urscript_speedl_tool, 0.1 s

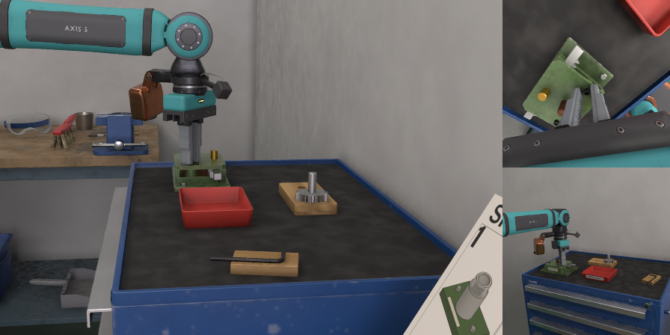R -111 258 1197, 0 100 0, -48 0 -88, 16. Camera 1277, 0 23 97, 100 -1 0

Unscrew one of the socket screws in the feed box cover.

speedl(in_tool([0.005, 0.001, 0.003, -0.02, 0.00, 2.06]), a=5)
rq_move(200)
